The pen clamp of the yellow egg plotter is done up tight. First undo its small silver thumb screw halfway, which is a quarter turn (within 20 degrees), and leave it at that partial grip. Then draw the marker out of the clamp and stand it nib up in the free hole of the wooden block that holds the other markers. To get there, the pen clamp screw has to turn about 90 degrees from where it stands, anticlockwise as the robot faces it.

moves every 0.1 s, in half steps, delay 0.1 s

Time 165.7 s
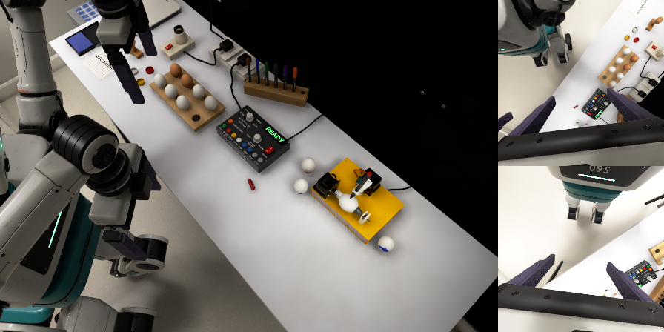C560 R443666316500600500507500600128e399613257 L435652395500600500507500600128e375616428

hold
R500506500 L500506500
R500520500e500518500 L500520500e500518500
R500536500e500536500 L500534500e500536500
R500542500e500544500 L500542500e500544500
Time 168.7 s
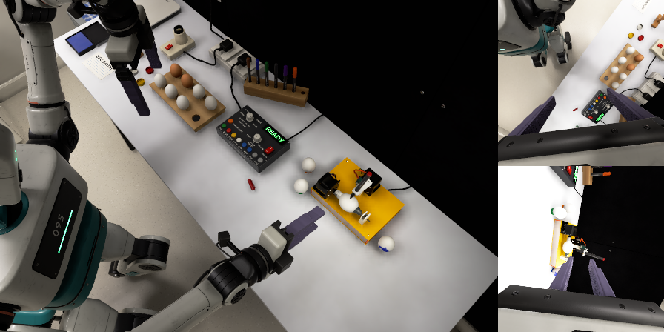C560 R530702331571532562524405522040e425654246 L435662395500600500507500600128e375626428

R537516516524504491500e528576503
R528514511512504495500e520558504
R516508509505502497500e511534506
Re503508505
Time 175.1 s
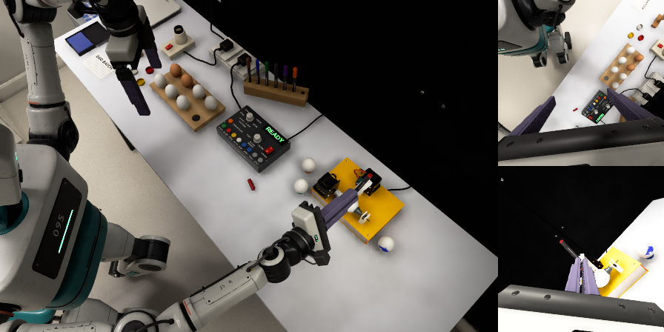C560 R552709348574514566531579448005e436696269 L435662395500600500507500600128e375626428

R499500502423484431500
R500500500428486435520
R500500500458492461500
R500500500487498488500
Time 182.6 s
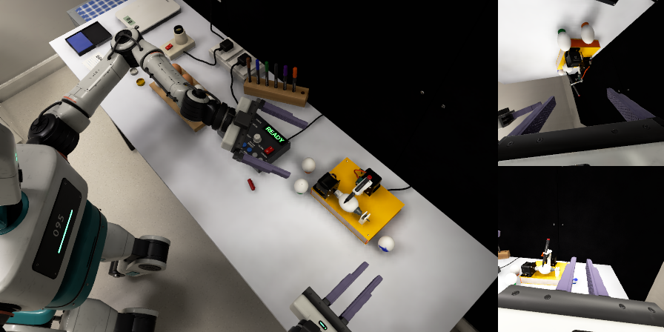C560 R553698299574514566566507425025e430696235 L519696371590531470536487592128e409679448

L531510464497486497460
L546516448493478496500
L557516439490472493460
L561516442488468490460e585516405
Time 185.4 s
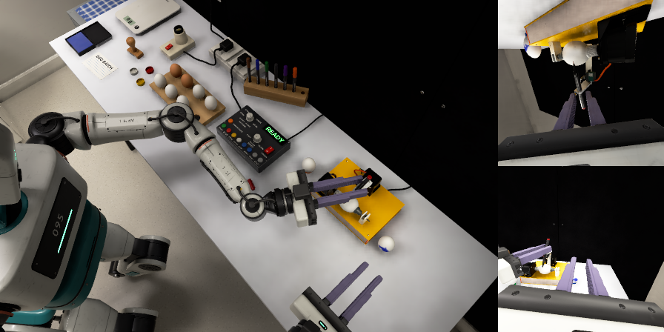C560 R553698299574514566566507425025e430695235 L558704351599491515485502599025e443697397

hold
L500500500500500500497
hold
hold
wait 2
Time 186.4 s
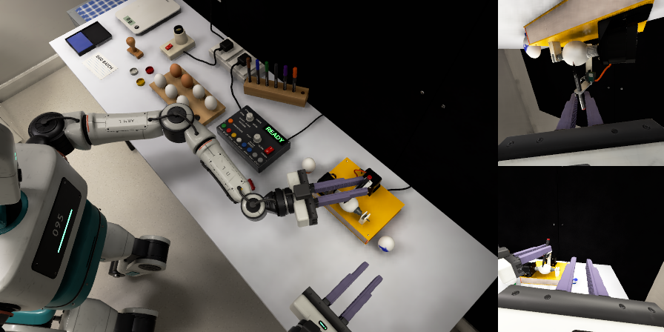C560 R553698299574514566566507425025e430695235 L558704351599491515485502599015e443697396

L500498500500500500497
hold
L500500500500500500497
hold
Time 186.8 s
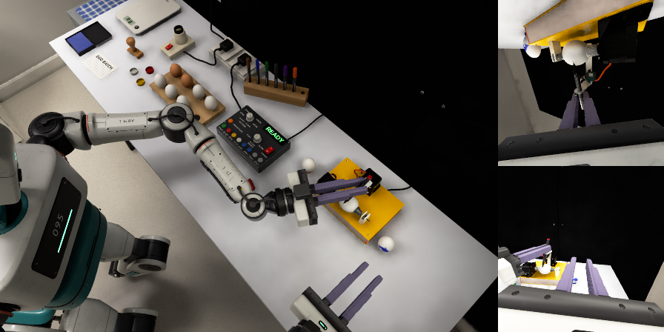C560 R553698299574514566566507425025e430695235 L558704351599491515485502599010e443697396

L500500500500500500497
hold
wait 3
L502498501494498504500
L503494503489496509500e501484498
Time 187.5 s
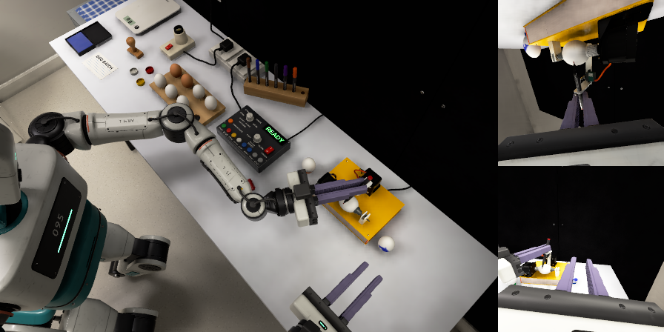C560 R553698299574514566566507425025e430695235 L558704351599491515485502599009e443697396

L504492506483496513500
L506492506480496517500
L508490507479494519500
L510490507481494519500
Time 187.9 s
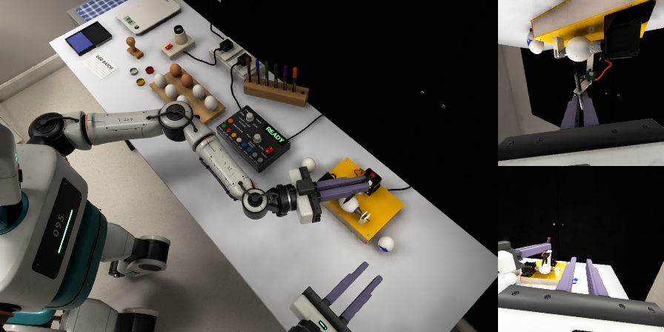C560 R553698299574514566566507425025e430696235 L559702352598503518482512597009e443694395

L510492507481494519500
L508494509479494519500
L508496509482496515500
L506494506488498513500
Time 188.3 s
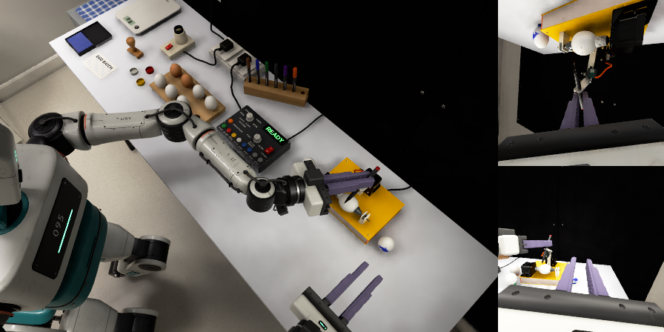C560 R553698299574514566566507425025e430696235 L561701353596520521474524594009e444690392

L510490507
L514482509497500501500
L517476514
L522470516
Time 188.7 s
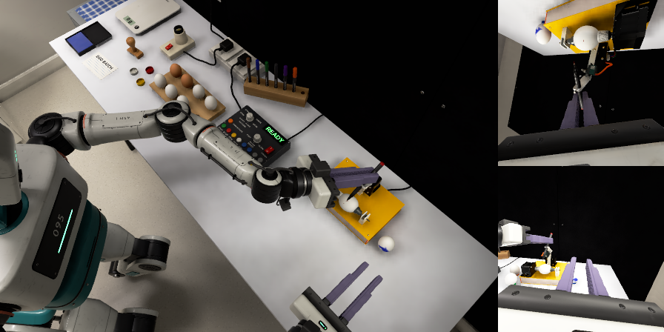C560 R553698299574514566566507425025e430696235 L564698355594527521472528592009e444688390

L524468516
L524468518
L524468518
L524468518
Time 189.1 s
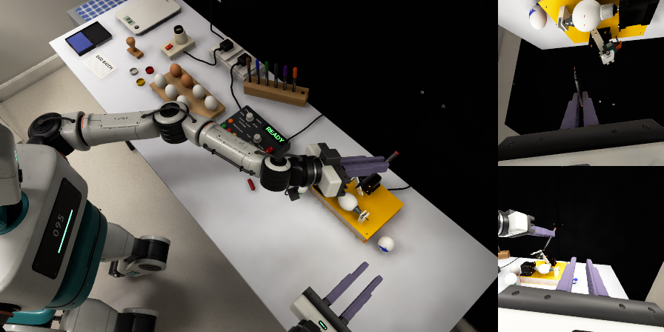C560 R553698299574514566566507425025e430696235 L569692359594527521472528592009e444684387

L519474512
L516480509
L509488505
hold
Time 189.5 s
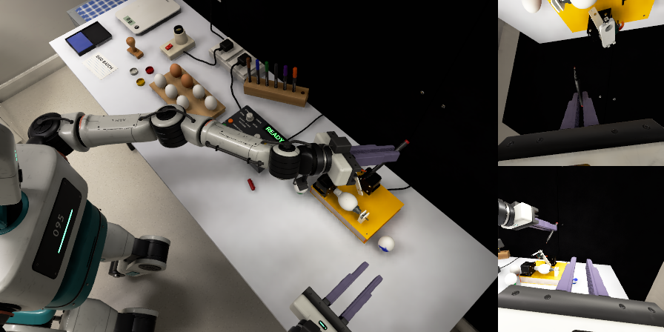C560 R553698299574514566566507425025e430696235 L573686362594527521472528592009e444681382

hold
L496498501511500504495
L489496503526502510500
L484494505537502516500
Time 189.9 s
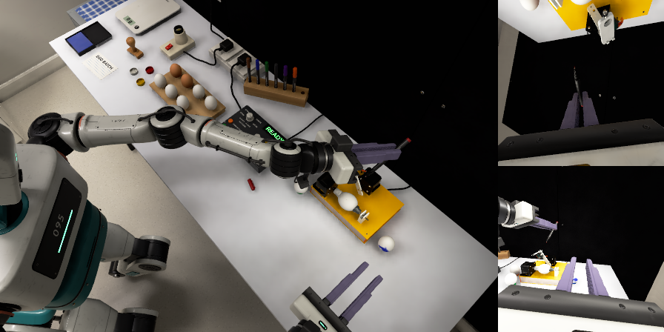C560 R553698299574514566566507425025e430696235 L573685362594527522472525593009e444680381

L477496512543502518500
L474496515544504520500e496478511
L474496521545504523500
L473498525545506523500
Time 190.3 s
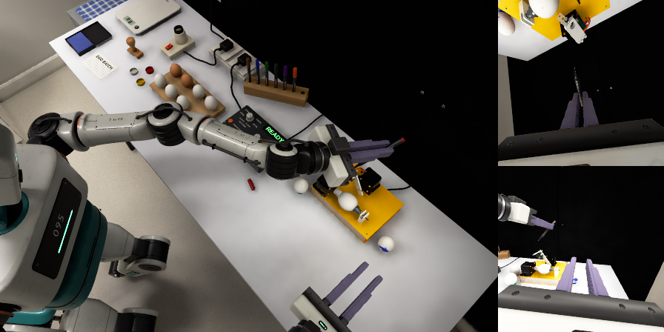C560 R553698299574514566566507425025e430696235 L568684365591531528473491596009e443677382

L471502531543506524500
L469504536542506526500
L468502536542506526500
L467506538542508526500
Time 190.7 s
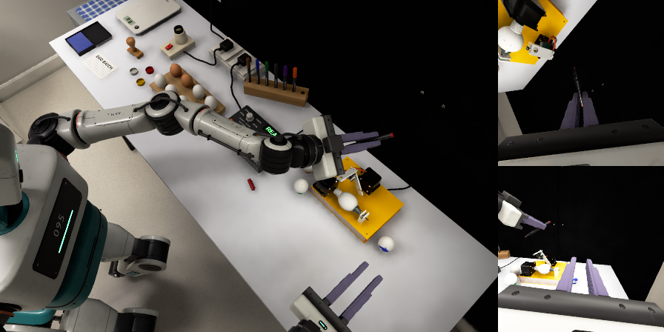C560 R553698299574514566566507425025e430696235 L562684371586537536483455588009e443674387

L468508542541508528500
L466510546541508528500
L466510548541508530500
L466512552538510531500e491482535
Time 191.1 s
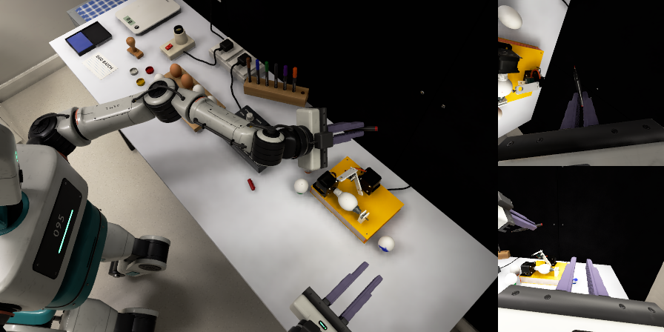C560 R553698299574514566566507425025e430696235 L555686380580541543500427569009e441672396

L466512552536510531500
L466516554536510531500
L466518554538510533500
L468518555538512533500
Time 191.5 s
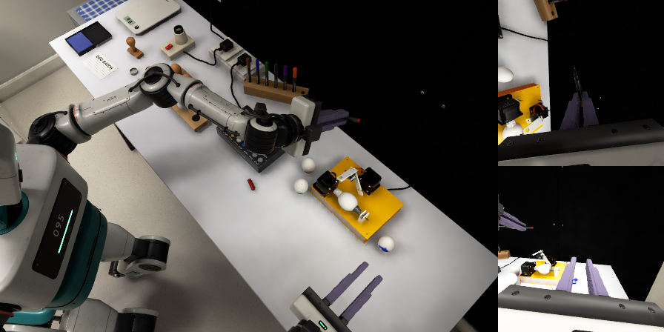C560 R552698299574514566566507425025e430696235 L547689392574545550523413544009e439669404

L468520555535512534500
L468520555533512536500
L470522555533512536500
L472524556533512536500e485492527
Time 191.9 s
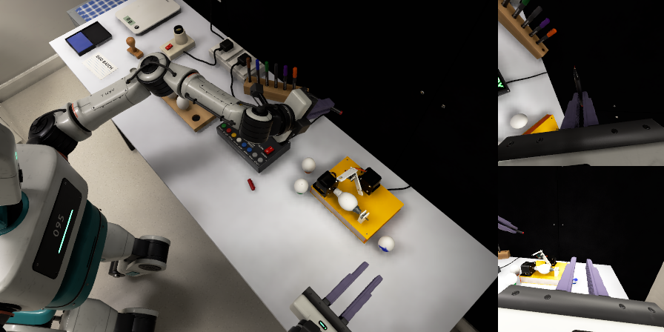C560 R553698299574514566566507425025e430696235 L540693404567549556549415516009e436668412

L472526556532514538500e486492525
L475526553530514537500e486496523
L477530553528514538500
L478530550528514538500
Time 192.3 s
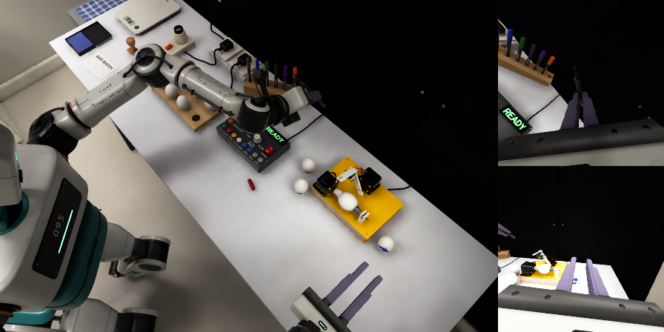C560 R552698299574514566566507425025e430696235 L534699416559552562572431490009e433666418

L478530550528514538500
L483532547527516540500
L485534546525516541500
L487534542525516541500
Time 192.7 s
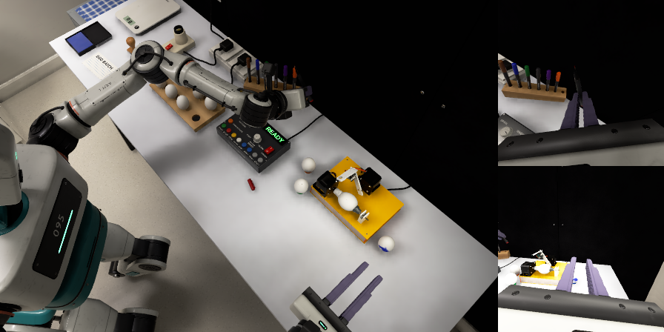C560 R553698299574514566566507425025e430696235 L529705427550555567586460469009e431667421

L490536539523516539500
L493538534519514533500
L497538528514510528500
L503536524508506515500
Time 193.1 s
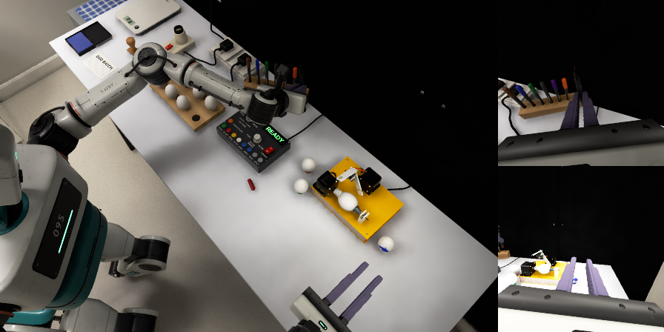C560 R553698299574514566566507425025e430696235 L527714436542557571589492454009e432670422

L504534520e501508503
L502520513
L501504503
hold
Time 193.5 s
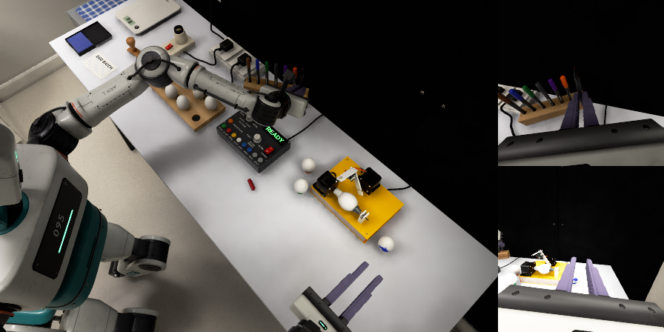C560 R553698299574514566566507425025e430696235 L527720440540557572588500452009e432672421

hold
L505500510497500501500
L508500521495500503500
L511502531492502506500
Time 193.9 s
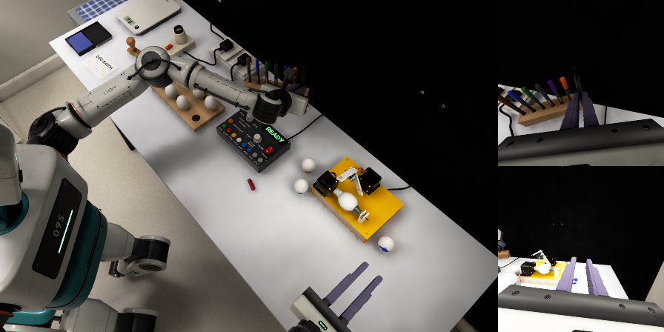C560 R553698299574514566566507425025e430696235 L528720442539558571588500452009e432672422

L513504538489502507500
L513508538485500508500
L512512533485500508500
L508512521487500506500
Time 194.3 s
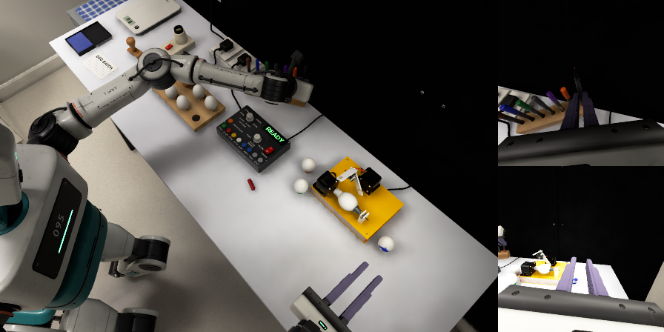C560 R553698299574514566566507425025e430696235 L531722450536567565588500452009e433674421

L505510512488500505500
L503508505490500505500
L500506500
hold
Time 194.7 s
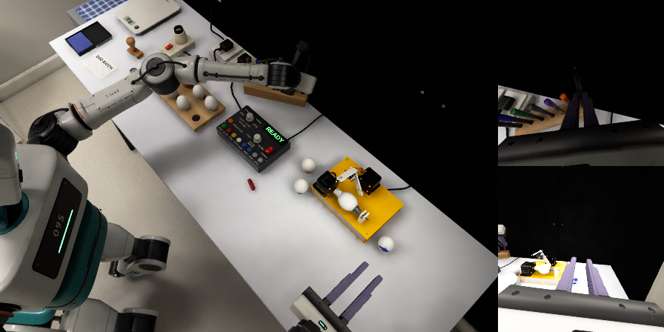C560 R553698299574514566566507425025e430696235 L532724452533574559588500452009e435675419

L499502502500500500500
hold
hold
L501502498
L499506497499500502500
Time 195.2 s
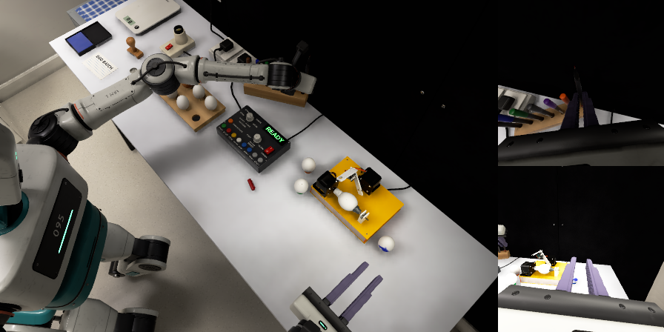C560 R553698299574514566566507425025e430696235 L532724452533574559588500452009e435676419

L499508497
L500508500
L501506503
L501506503501500498500
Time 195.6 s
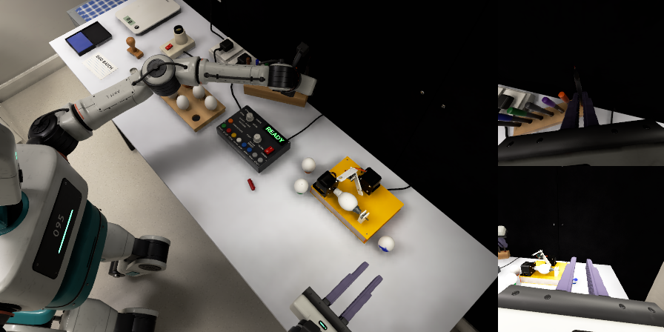C560 R553698299574514566566507425025e430696235 L531726452532574559588501452009e435676418

L501504503506500496500
L500504500510500495500
L497504495515500492500
L496504494518500491500
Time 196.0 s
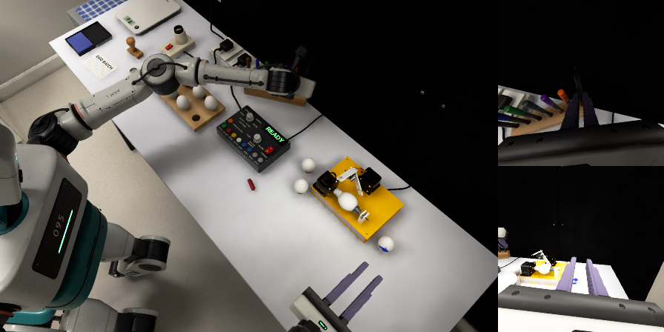C560 R552698299574514566566507425025e430696235 L532727452534571562588500452009e434677420

L497502497
L501502498503500499500
hold
L500500500
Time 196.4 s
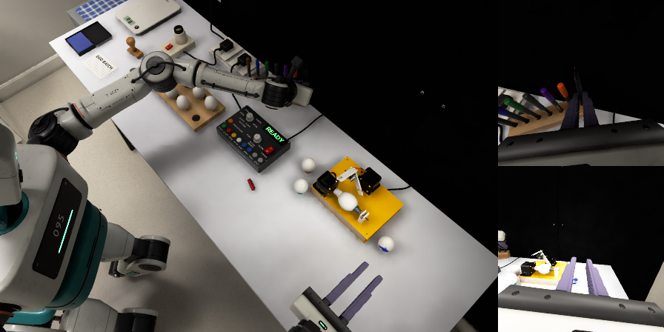C560 R553698299574514566566507425025e430696235 L531727452537564567588500452009e433677422

hold
L498504499505498497500
L498512499511498493500
L497516497511500493500
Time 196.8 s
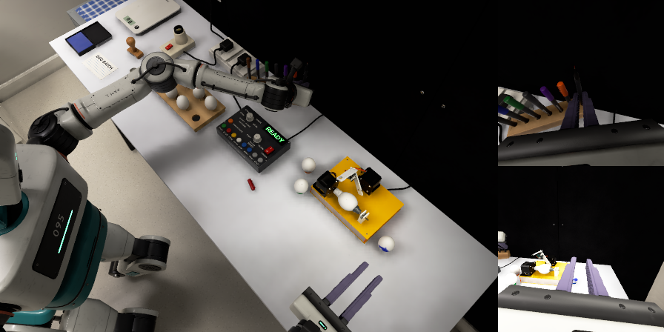C560 R552698299574514566566507425025e430696235 L531728451537562569588500452009e433677422

L497516497508500496500
L498514499505500497500
L500512500e503500497
L499508502
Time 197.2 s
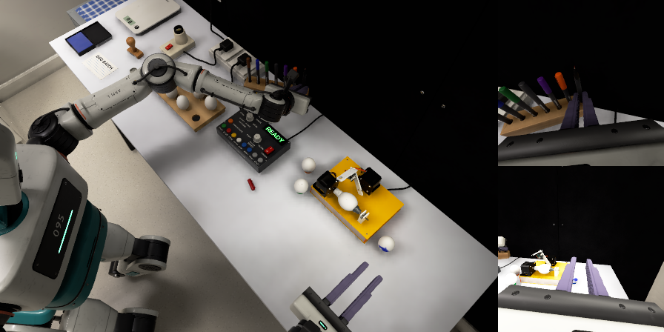C560 R553698299574514566566507425025e430696235 L531732451539557572588500452009e433679423

hold
L500500500
hold
L500500500500500500510
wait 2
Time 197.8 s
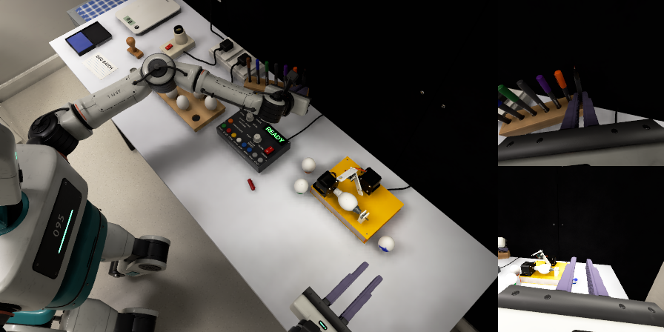C560 R553698299574514566566507425025e430696235 L531732451539557572588500452009e433679422

hold
L499500497
L496494492
L492486485
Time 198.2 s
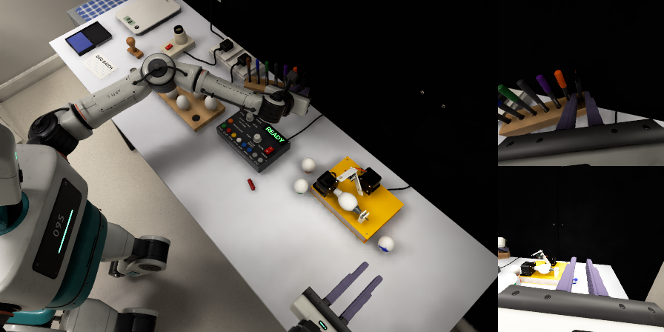C560 R553698299574514566566507425025e430696235 L530732451539557572588500452019e433679422

L486478472
L480472464
L481472460497506501500
L487474460497516503500
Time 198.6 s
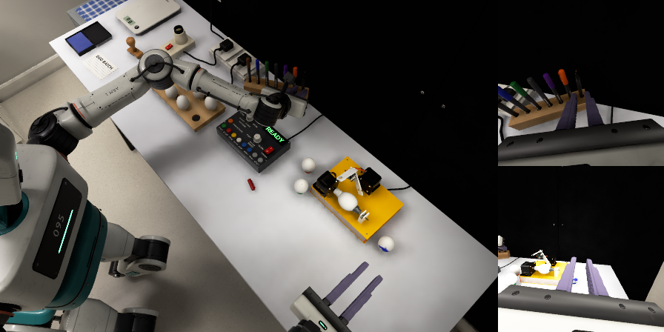C560 R553698299574514566566507425025e430696235 L527728445540557572588500452019e432675424

L493478456495528503500
L498478447493540502493
L500476441491546501500e455482549
L502476435494548500500e457486543
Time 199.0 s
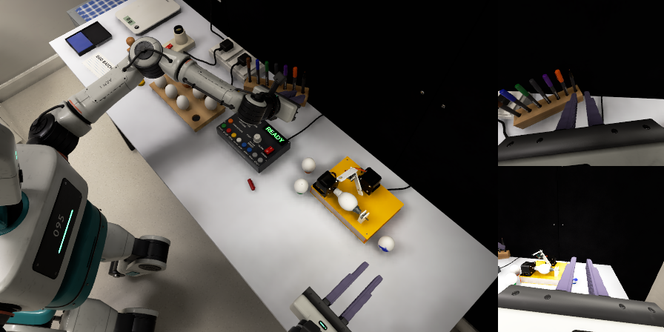C560 R553698299574514566566507425025e430696235 L526722435553560561576499435019e425671431

L505478432494548498500e463494537
L506482435495544496500e469500530
L505488459496528499500e481492515
L502496486e494482498
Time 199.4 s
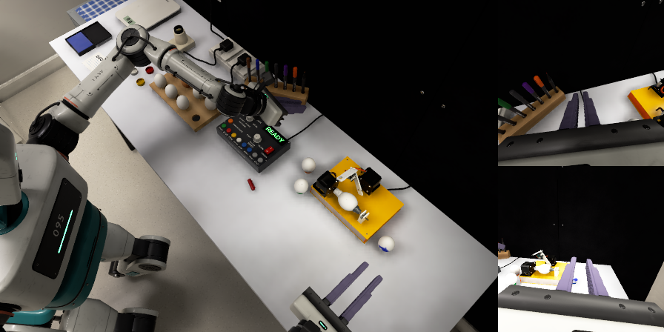C560 R552698299574514566566507425025e430696235 L526717420571561536548495413012e417670439

L501502498500502500500e498478493
L503496484501510498488e493490502
L509488452499530496500
L513486433498544493500
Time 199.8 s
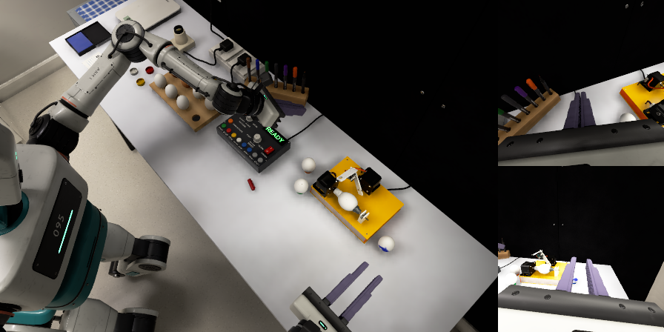C560 R553698299574514566566507425025e430696235 L527716417574560530541494409000e416666439

L516486425499546489500
L518488424500546487500
L520490424500546487500
L521494427499546485500
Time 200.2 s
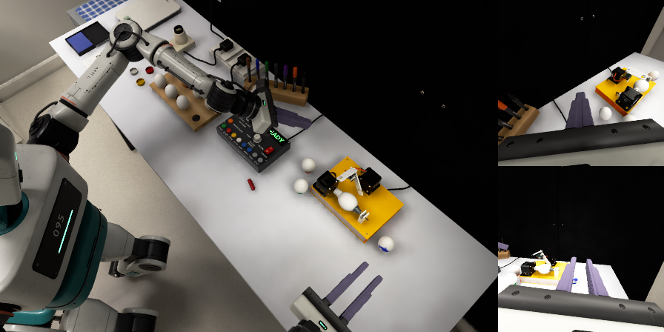C560 R553698299574514566566507425025e430696235 L530714401584555503508493401000e413669443

L524498430499546483500
L528502433500546481500
L529508436500544479500e521496481
L529510442500540479500e531468462
